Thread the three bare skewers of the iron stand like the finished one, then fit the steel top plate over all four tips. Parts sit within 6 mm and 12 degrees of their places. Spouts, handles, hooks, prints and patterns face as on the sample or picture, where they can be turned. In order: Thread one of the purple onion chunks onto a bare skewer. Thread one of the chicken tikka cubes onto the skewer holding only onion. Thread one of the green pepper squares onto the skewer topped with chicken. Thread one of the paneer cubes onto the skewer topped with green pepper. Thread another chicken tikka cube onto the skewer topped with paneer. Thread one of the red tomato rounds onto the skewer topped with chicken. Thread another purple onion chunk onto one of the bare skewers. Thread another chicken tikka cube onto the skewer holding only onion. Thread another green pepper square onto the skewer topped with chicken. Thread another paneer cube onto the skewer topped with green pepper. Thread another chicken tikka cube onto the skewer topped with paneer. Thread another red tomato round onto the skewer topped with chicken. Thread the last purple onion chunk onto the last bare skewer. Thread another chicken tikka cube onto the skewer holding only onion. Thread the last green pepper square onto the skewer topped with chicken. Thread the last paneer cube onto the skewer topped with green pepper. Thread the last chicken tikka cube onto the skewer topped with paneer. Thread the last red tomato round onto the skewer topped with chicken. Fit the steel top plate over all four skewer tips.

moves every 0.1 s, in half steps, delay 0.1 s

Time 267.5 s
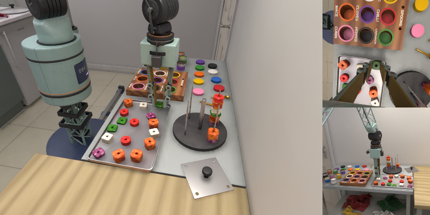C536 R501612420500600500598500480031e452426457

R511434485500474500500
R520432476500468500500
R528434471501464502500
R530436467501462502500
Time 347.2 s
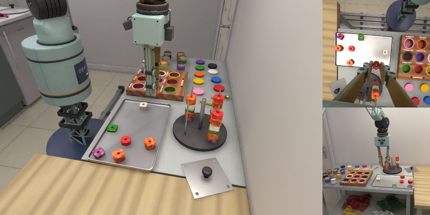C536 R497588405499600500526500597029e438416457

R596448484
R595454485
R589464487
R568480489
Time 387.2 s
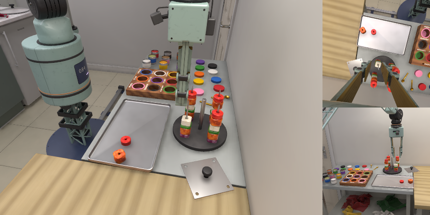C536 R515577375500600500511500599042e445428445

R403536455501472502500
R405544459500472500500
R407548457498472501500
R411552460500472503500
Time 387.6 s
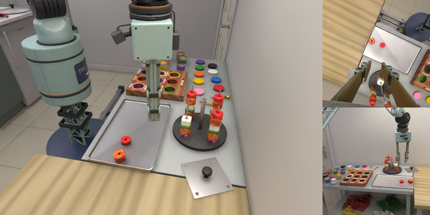C536 R492586364501600500486500599042e433427435

R415558462500472503500
R420564463498472501500
R431570468497472502500
R450564477497474502500
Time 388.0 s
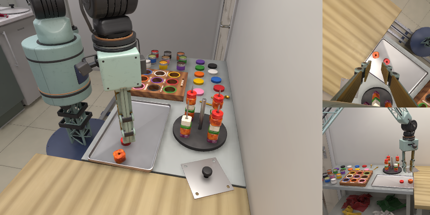C536 R476598357501600501468500595042e429431428

R469552487500480503500
R487532495498488501500
R496520498497494502500
R500510500
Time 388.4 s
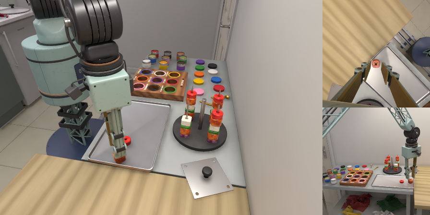C536 R470608354501600501456500590042e427436421

hold
R500500500
hold
hold
R500516500
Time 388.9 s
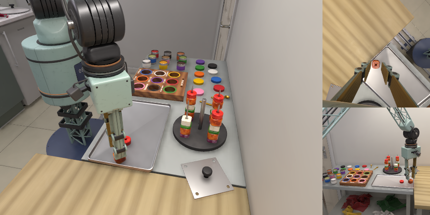C536 R470608354500600500455500589042e428436421

R500530500
R502530499
R500518500
R500510500
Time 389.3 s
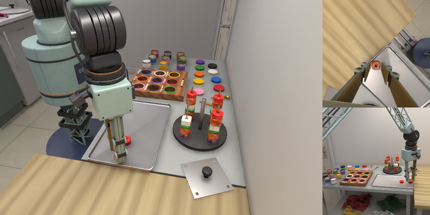C536 R470613354500600500455500589042e429439419

hold
hold
R500500500500500500487
hold
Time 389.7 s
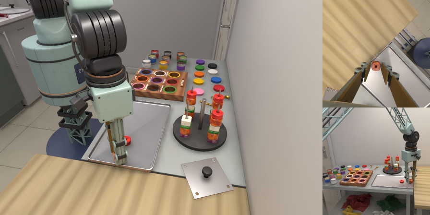C536 R470614354500600500455500589042e430440419

hold
hold
hold
hold
hold
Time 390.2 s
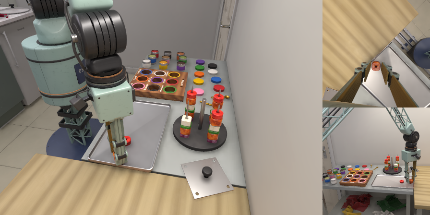C536 R470615354500600500455500589038e430440418

hold
hold
R500500500500500500496
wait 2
R501480502500502500500
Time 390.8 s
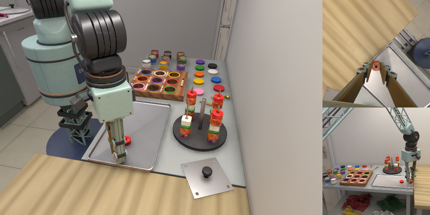C536 R470615354500600500455500589031e430440418

R502456503500504500500
R513428508500514500500
R529416514502524499500
R550416523503528500500
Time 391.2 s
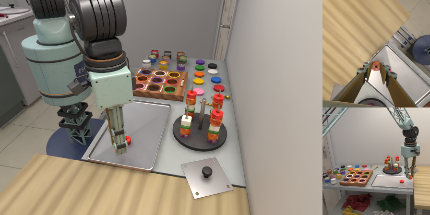C536 R472604355500600499462501593031e428435423

R567426529501528502500
R577438534501528502500
R582442538500528500500
R585450538502528499500
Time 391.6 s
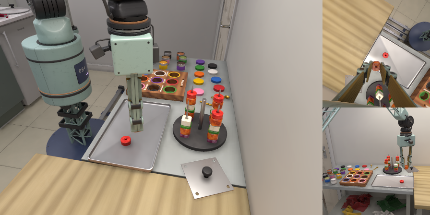C536 R489586363499600499486501599031e433427435

R586454540502528499500
R586458540502528499500
R587460542500528497500
R586468540500528497500
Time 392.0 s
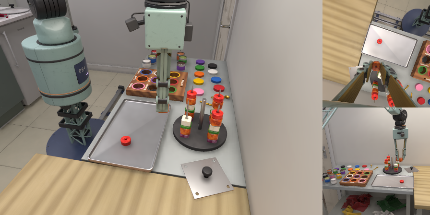C536 R505578370499600499505501600031e439427441

R578474536500526497500
R560484527500522497500
R539494517502516496500
R518502509502510496500
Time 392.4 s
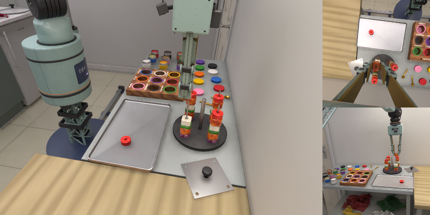C536 R521573378499600499524501597031e447428447

R508504504
R504504502
hold
hold
